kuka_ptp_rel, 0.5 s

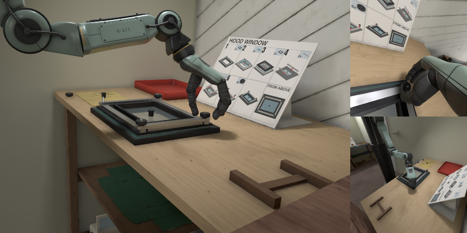R joints 7 26 76 -19 -69 32, 736 -132 60, 0 0 -100, 79 -61 0, 39, tips 20 27 149, 27 85 150, 6 86 149, -16 87 146. Torso joints 716. Base. Camera 216 -880 283, 47 84 -26, 88 -48 5

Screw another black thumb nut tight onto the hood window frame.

PTP_REL {A1 4.29, A2 -0.85, A3 1.48, A4 14.62, A5 3.73, A6 -24.93}
GRIP(40.0)
